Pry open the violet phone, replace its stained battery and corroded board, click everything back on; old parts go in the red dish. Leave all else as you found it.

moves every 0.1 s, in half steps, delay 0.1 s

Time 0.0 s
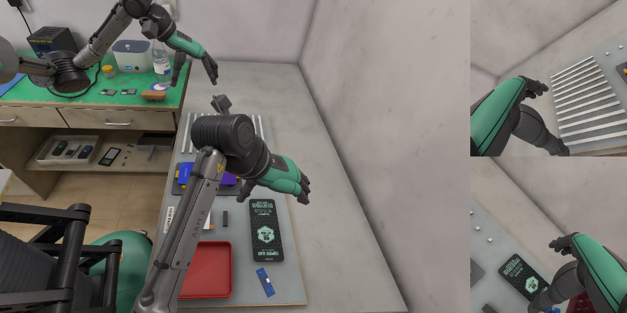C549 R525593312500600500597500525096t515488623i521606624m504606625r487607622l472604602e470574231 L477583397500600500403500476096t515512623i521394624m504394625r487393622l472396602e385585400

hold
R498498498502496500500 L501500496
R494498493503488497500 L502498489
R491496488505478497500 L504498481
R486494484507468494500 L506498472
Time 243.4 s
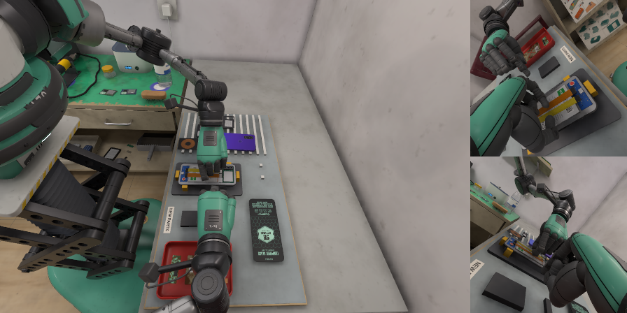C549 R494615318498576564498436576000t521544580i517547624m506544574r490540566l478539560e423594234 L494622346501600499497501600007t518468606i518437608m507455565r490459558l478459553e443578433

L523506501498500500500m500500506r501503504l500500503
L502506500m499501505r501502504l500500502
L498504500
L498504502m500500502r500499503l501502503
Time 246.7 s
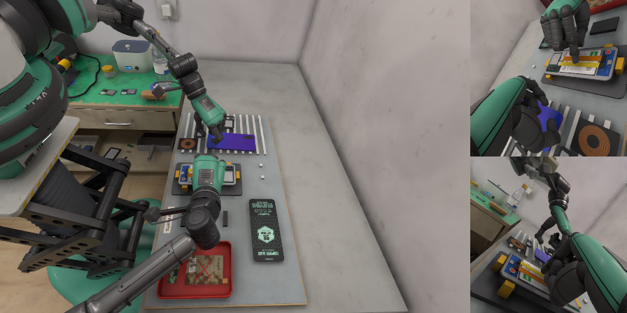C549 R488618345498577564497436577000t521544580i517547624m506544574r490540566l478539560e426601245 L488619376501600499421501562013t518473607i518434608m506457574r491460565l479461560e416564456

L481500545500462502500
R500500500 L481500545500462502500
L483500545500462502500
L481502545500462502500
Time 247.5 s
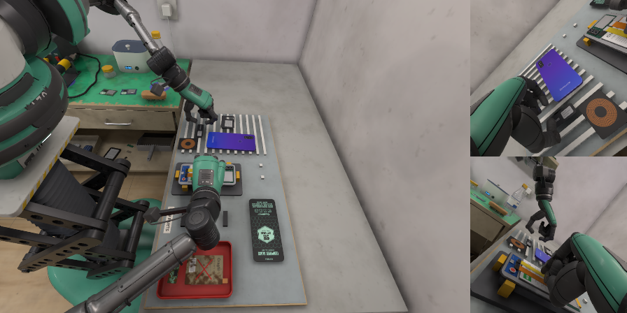C549 R488618344498577564498436577000t521544580i517547624m506544574r490540566l478539560e426601245 L480621395500600500400500509013t518473607i518434608m506457574r491460565l479461560e404549462

L492522512500482500500
L497514505
hold
L500500500
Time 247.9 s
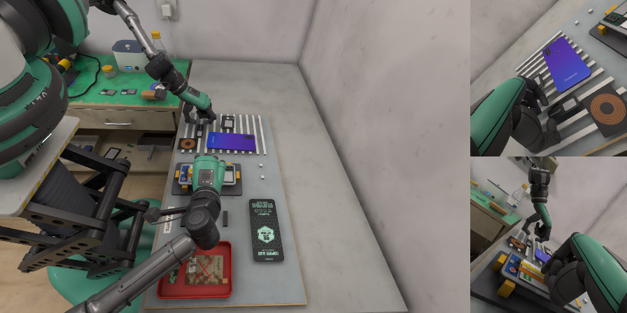C549 R488618344498577564497436577000t521544580i517547624m506544574r490540566l478539560e426601245 L479624398500600500400500498013t518473607i518434608m506457574r491460565l479461560e404549462

hold
L500502500
R500504500 L500506500502498500500
R498510500 L500512500
R498514500 L500514500
R500512500 L500514500
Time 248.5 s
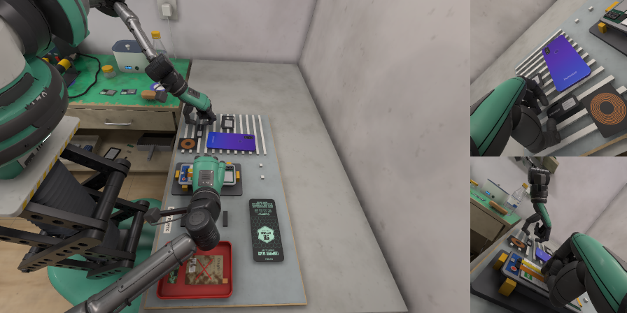C549 R488619344498577564498436577000t521544580i517547624m506544574r490540566l478539560e426601245 L479626398500600501400500497013t518473607i518434608m506457574r491460565l479461560e404551461

R500514500 L500512500
R500516502 L500508500
R500520502e500498500
R498522502
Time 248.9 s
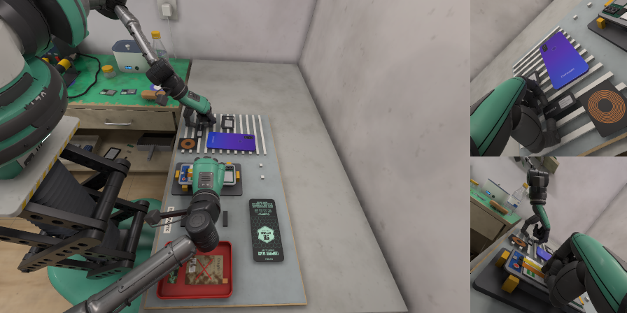C549 R488620344498576565497435576000t521544580i517548625m506544574r490540566l478539560e426601246 L479628398500600500400500497013t518473607i518434608m506457574r491460565l479461560e404552461

R498522502
R500522502 L502502500
Ri500497499
hold
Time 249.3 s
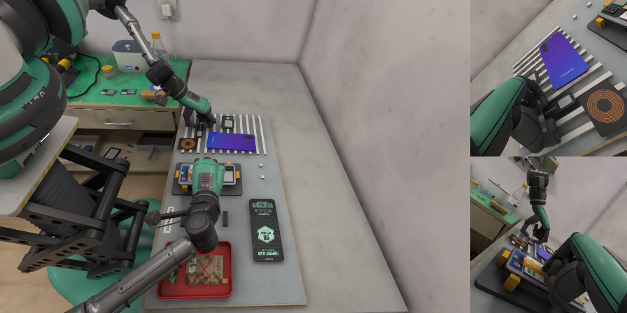C549 R488620344498576565497435576000t521544580i517550625m506544574r490540566l478539560e426601245 L479628397500600500400500497013t518473607i518434608m506457574r491460565l479461560e404553461

Ri501496499 L502500502
hold
Ri501495498 L505500503
hold
Ri501494498
Ri501494498
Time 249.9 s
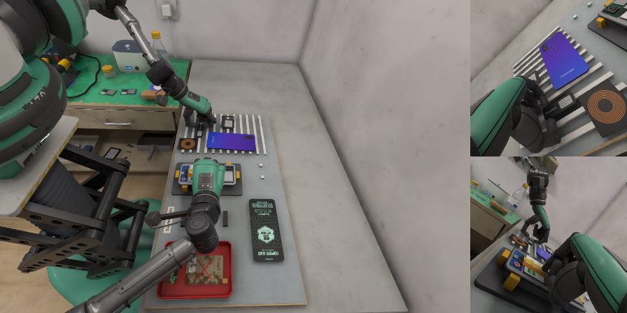C549 R488620344498576565497435576000t521544580i517551625m506544574r490540566l478539560e426601245 L479628398500600500400500497013t518473607i518434608m506457574r491460565l479461560e404553461

hold
hold
R499502504i501492497 L502502502t500495500i500505500
R500484502
R505474487i500495498 Li500505500
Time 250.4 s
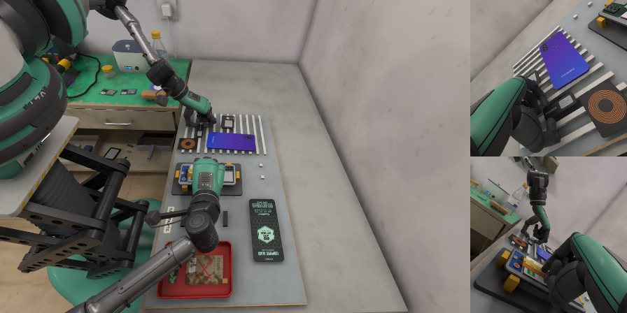C549 R488619344498577564497436576000t521544580i518546624m506544574r490540566l478539560e426600245 L479629398500600500400500497009t518470607i518437608m506457574r491460565l479461560e404553461

R511472463i500498499 Lt500501499i500501499
R514482440i499503501 Lt500499498i501503498m500500499l500500499
R517494427i499503502 Lt500498498i501504498m500500497r500500498l500499498
R520500420 Lt500497499r500500497l501500497
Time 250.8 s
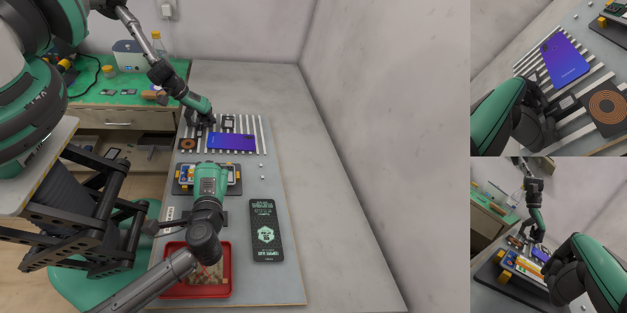C549 R491615333498577564498436577000t521544580i517547624m506544574r490540566l478539560e425597239 L479628398500600500400500497008t518470606i518438607m506457573r491460565l479461559e404553461

R518500422 L500500500t500497499i500504499m500500497l501500497
R515500437 Lm500500497r500500497l500500498
R510500459 Lm500500497l500499498
R506500480i500502501 Lr499499498
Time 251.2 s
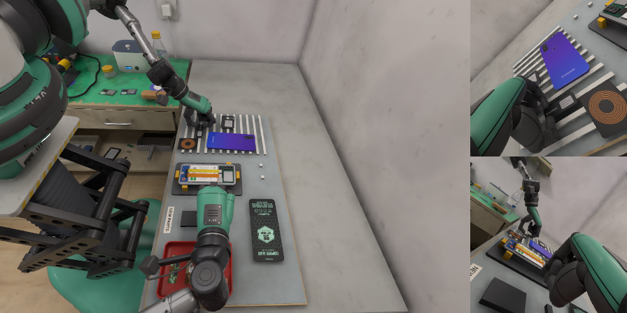C549 R494615319498576565497435576000t521544580i517546624m506544574r490540566l478539560e423595235 L479628398500600500400500497007t517469606i518438608m506457569r491460561l479461555e404552461

hold
R502500500
hold
hold
L500496500
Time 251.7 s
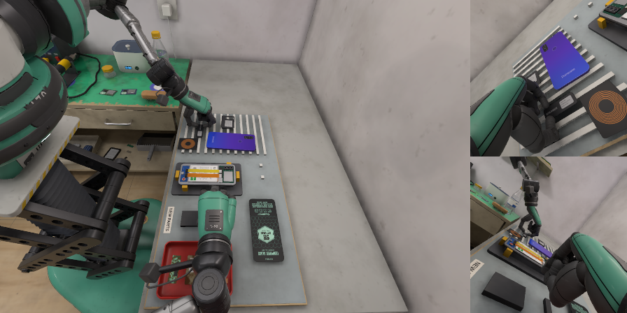C549 R494615318498576564497436576000t521544580i517548625m506544574r490540566l478539560e424595235 L479628398500600500400500497007t518469606i518438608m506457568r490459560l479460555e404552461

L500488500
L501472494
L502460481
L516462450
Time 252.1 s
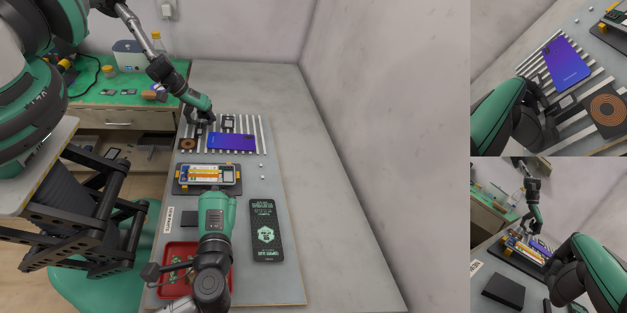C549 R495615319498577564497436576000t521544580i517548625m506544574r490540566l478539560e424595235 L479624397500600500400500497007t518469606i518438608m506457568r490459560l479460555e404551461

L529470416
L519484396500498502500e572614452
L499494390
L481500390
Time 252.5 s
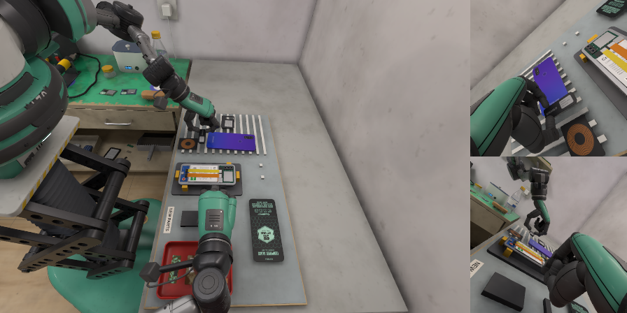C549 R495615319498577564498436577000t521544580i517548625m506544574r490540566l478539560e424595235 L483619379500600501400500496007t518469606i518438608m506457568r490459560l479460555e414568455

L469502394
L463502402500498500500
L463504412
L476510434
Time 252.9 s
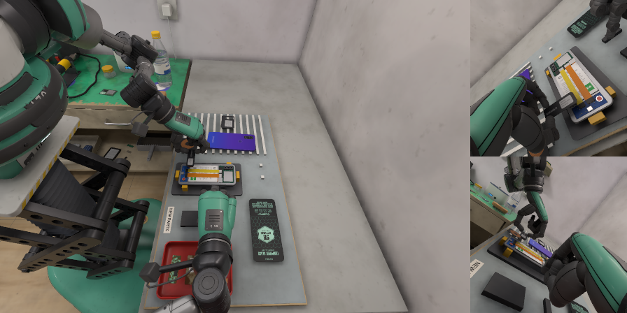C549 R494615319498577564497436577000t521544580i517548625m506544574r490540566l478539560e424595235 L475620355500600501400500495007t518469606i518438608m506457568r490459560l479460555e428590434

L489516457
L496512480
L499504494e504498499
Le503494505
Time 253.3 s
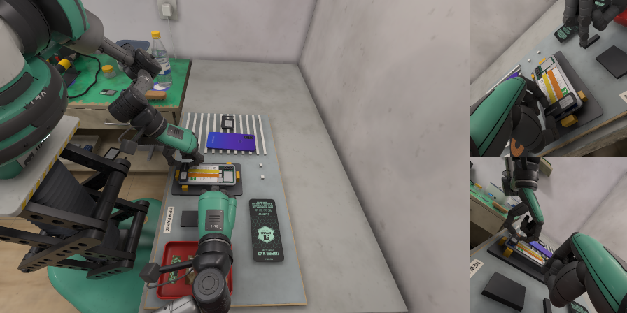C549 R495615319498577564497436576000t521544580i517548625m506544574r490540566l478539560e424595235 L474622349500600501400500496007t518469606i518438608m506457568r490459560l479460555e430593429

hold
hold
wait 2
L498500498
hold
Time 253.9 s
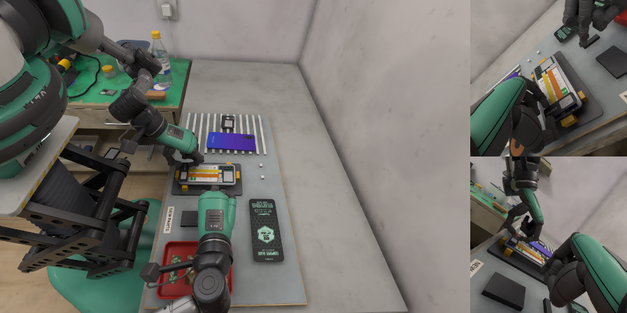C549 R494615319498576564497436576000t521544580i517548625m506544574r490540566l478539560e424595235 L474622349500600501400500496007t518469606i518438608m506457568r490459560l479460555e430592429

hold
hold
L500502502502500498500
L501506504505502497500
L501508504505502497500
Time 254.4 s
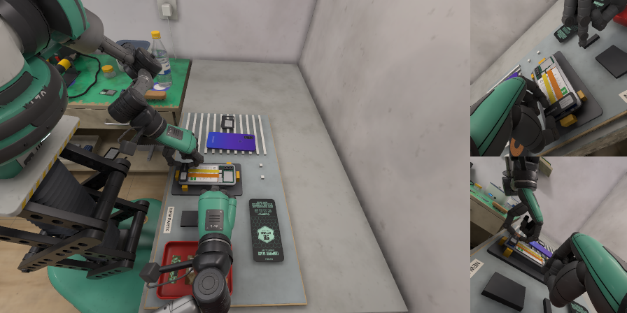C549 R495615319498576564497436576000t521544580i517548625m506544574r490540566l478539560e424595235 L474622349501600502400501496007t518469606i518438608m506457568r490459560l479460555e430592429

L500508500
hold
hold
L500500500
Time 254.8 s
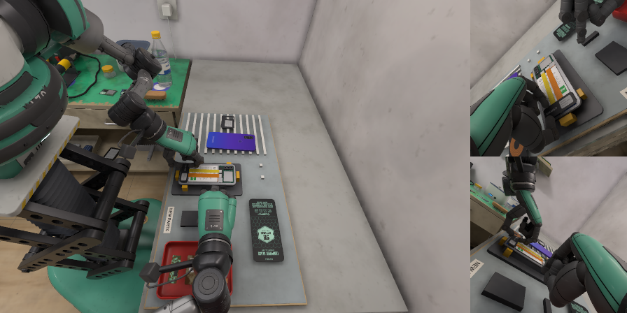C549 R494615319498577564497436576000t521544580i517548625m506544574r490540566l478539560e424595235 L474624349502600504400502496007t517469606i518438608m506456568r490459560l479460555e429593429

hold
Lt500499499i500503498m500499499
Lt500499500i500501500m500500499
Lt500501500i500499500m500501500
Lt500502500m500501501
Lt500503500i500498500
Lt500503500i500497500
hold
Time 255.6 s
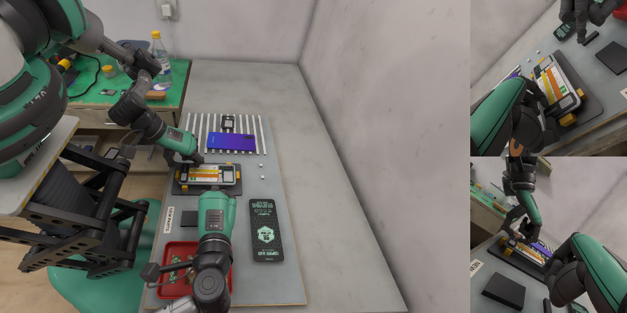C549 R495615319498576564497436576000t521544580i517548625m506544574r490540566l478539560e424595235 L474624350502600504400502496009t517471606i518437608m506457568r490459560l479460555e429593429

Li499497500
hold
Li500499500
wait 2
L504486509t499505500i499494500m500500502r500500502l500500502
L511474522t498511501i499489500m500499504r500501503l500501502
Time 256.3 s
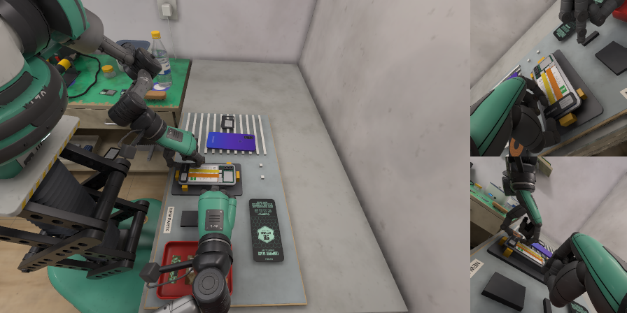C549 R494615319498577564497436576000t521544580i517548625m506544574r490540566l478539560e424595235 L474624350502600504400502496012t517473606i518434608m506457568r490459560l479460555e429593429

L523476550t498511501i499489499m500499504r500500504l500501504
R497500503 L534488574498500500500t499507501m500499504r500500502
R485500517 L539496588i499498500r500500502
R473500534e491502494 L540498590498500500500r500500502
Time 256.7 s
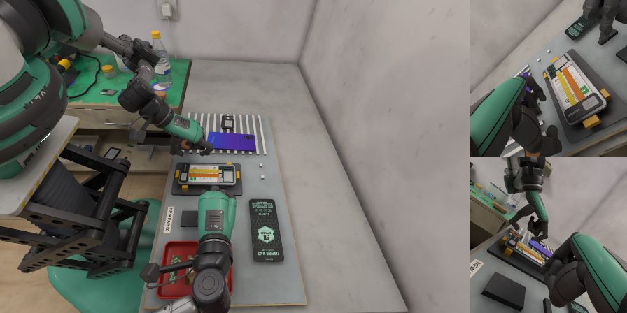C549 R494615319498576564497436576000t521544580i517548625m506544574r490540566l478539560e423595235 L479620359501600503400502496030t515484607i516422607m506456573r490460564l478461558e427587438

R454500555 L540498590e466434562
R443500567 L541500587498500500500e467432554
R438500575 L542498589
R440502572 L540500590
